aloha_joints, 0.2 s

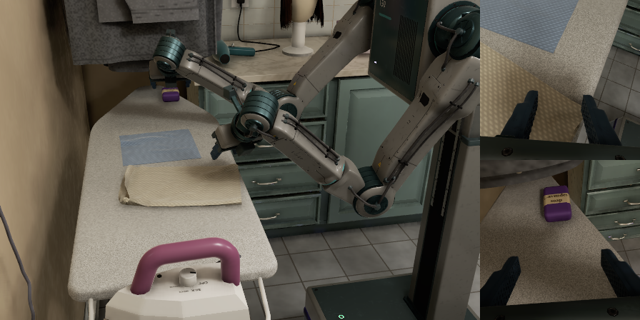R joints 44 -7 79 -63 -114 66, 675 -336 987, -4 -76 -64, -100 5 0, 88. L joints 23 -9 110 34 -110 -49, 577 55 935, 24 -65 -72, -94 -35 0, 47. Torso joints 719. Camera 764 1209 1482, -17 -88 -44, -98 19 0
[0.405, -0.162, 1.925, 0.592, -1.928, -0.848, 0.43, 0.775, -0.127, 1.378, -1.097, -1.991, 1.146, 0.80, 0.719]

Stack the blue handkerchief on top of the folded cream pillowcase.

[0.443, -0.163, 1.865, 0.599, -1.931, -0.911, 0.46, 0.775, -0.127, 1.376, -1.096, -1.990, 1.147, 0.80, 0.719]
